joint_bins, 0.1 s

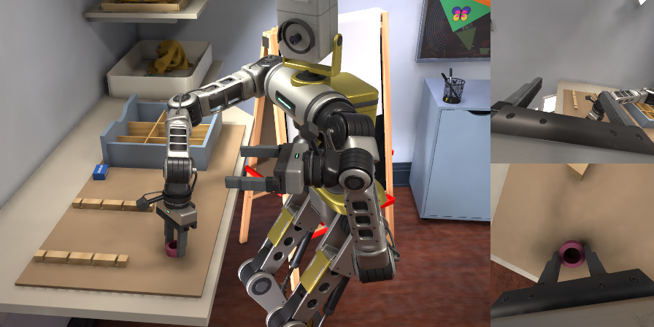R joints 80 -7 -92 67 -104 81 58, 459 116 26, 12 4 -99, 30 -95 0, 43. L joints 13 45 52 121 -81 82 -16, 380 377 369, 83 -55 -7, -56 -83 -1, 110. Torso joints 354. Base. Camera 688 1212 859, -31 -82 -48, -93 36 -1

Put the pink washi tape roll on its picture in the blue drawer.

129 128 129 129 129 129 128 100 128 128 128 128 128 128 128 255 128 128 128 128
